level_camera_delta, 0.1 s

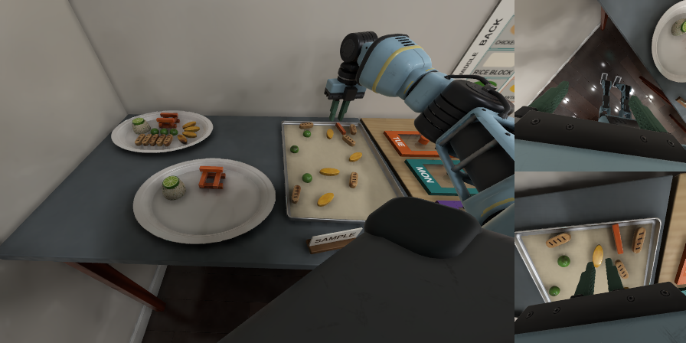R 275 349 612, 0 100 0, 100 0 8, 20. L -353 115 2, 1 100 0, 85 0 53, 110. Base. Head -32 45. Camera 425, 0 71 70, 100 0 0

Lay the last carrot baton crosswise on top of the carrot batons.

R531510517500499500500 L500500500 B500500500 E501500
